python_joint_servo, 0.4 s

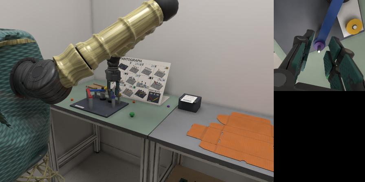R joints 133 38 38 124 -71 -55 22, 599 -173 106, -1 0 -100, 68 -73 -1, 30. Torso joints 566. Base. Camera -446 -786 563, 86 37 -34, 41 -91 3
arm.servo_j([2.320, 0.655, 0.658, 2.169, -1.233, -0.967, 0.382])
arm.gripper.move(0.030)
torso.move(0.566)
base.move(0.000, 0.000, 0.000)

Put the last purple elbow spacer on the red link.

arm.servo_j([2.381, 0.707, 0.669, 2.143, -1.167, -1.047, 0.278])
arm.gripper.move(0.036)
